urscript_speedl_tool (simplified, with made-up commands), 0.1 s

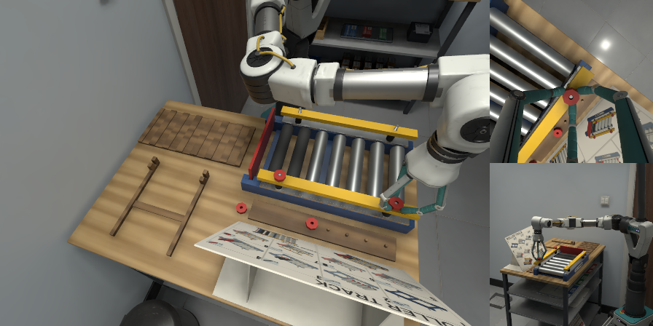R 310 569 261, 0 100 -1, -23 0 -97, 25, tips 0 -19 199, 16 9 199, -14 11 199. Base. Camera 683, -6 82 57, 100 7 0

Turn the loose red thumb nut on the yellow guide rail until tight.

speedl(in_tool([-0.002, 0.003, 0.002, 0.00, -0.01, 2.17]), a=5)
rq_move(240)
set_thumb([0.000, 0.000, 0.000])
set_index([0.000, 0.000, 0.000])
set_middle([0.000, 0.000, 0.000])
set_base([0.000, 0.000, 0.00])
